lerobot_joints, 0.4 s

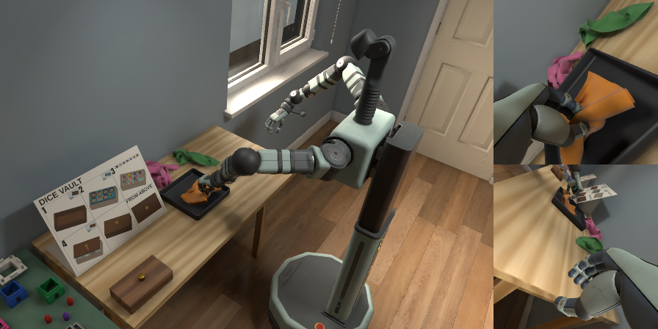R joints 115 40 14 88 -22 -31 -89, 521 -225 94, 5 19 -98, 35 92 19, 31, tips 13 17 104, 18 61 105, 3 61 105, -10 61 102. L joints 112 54 29 110 13 31 -52, 522 301 54, 11 0 -99, -99 1 -11, 1, tips 12 -33 103, 19 -47 104, 5 -46 104, -8 -36 47. Torso joints 736. Base. Camera -263 1276 1194, 41 -67 -62, -82 -57 8
{"right_j1.pos": 115.0, "right_j2.pos": 40.4, "right_j3.pos": 13.7, "right_j4.pos": 88.3, "right_j5.pos": -21.8, "right_j6.pos": -31.3, "right_j7.pos": -89.0, "right_grip.pos": 39, "right_thumb_x.pos": 12.7, "right_thumb_y.pos": 17.2, "right_thumb_z.pos": 104.3, "right_index_x.pos": 17.8, "right_index_y.pos": 61.0, "right_index_z.pos": 105.0, "right_middle_x.pos": 3.1, "right_middle_y.pos": 60.8, "right_middle_z.pos": 105.1, "right_ring_x.pos": -10.1, "right_ring_y.pos": 61.3, "right_ring_z.pos": 101.8, "left_j1.pos": 112.4, "left_j2.pos": 53.9, "left_j3.pos": 29.0, "left_j4.pos": 109.5, "left_j5.pos": 13.3, "left_j6.pos": 31.2, "left_j7.pos": -51.7, "left_grip.pos": 1, "left_thumb_x.pos": 12.1, "left_thumb_y.pos": -33.2, "left_thumb_z.pos": 102.8, "left_index_x.pos": 19.0, "left_index_y.pos": -47.4, "left_index_z.pos": 104.1, "left_middle_x.pos": 5.1, "left_middle_y.pos": -46.4, "left_middle_z.pos": 104.2, "left_ring_x.pos": -8.5, "left_ring_y.pos": -36.2, "left_ring_z.pos": 47.1, "t1.pos": 735.9, "forward.pos": 0.0, "left.pos": 0.0, "turn_left.pos": 0.0}

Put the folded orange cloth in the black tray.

{"right_j1.pos": 115.0, "right_j2.pos": 40.4, "right_j3.pos": 13.7, "right_j4.pos": 88.3, "right_j5.pos": -21.7, "right_j6.pos": -31.3, "right_j7.pos": -89.0, "right_grip.pos": 39, "right_thumb_x.pos": 13.0, "right_thumb_y.pos": 17.0, "right_thumb_z.pos": 104.1, "right_index_x.pos": 17.8, "right_index_y.pos": 60.9, "right_index_z.pos": 105.0, "right_middle_x.pos": 3.2, "right_middle_y.pos": 61.7, "right_middle_z.pos": 104.8, "right_ring_x.pos": -10.1, "right_ring_y.pos": 61.3, "right_ring_z.pos": 101.8, "left_j1.pos": 111.0, "left_j2.pos": 53.3, "left_j3.pos": 28.8, "left_j4.pos": 108.6, "left_j5.pos": 12.9, "left_j6.pos": 30.6, "left_j7.pos": -51.4, "left_grip.pos": 0, "left_thumb_x.pos": 13.1, "left_thumb_y.pos": -38.2, "left_thumb_z.pos": 101.1, "left_index_x.pos": 19.5, "left_index_y.pos": -45.9, "left_index_z.pos": 103.9, "left_middle_x.pos": 4.9, "left_middle_y.pos": -44.3, "left_middle_z.pos": 103.4, "left_ring_x.pos": -8.4, "left_ring_y.pos": -35.5, "left_ring_z.pos": 47.7, "t1.pos": 735.9, "forward.pos": 0.0, "left.pos": 0.0, "turn_left.pos": 0.0}
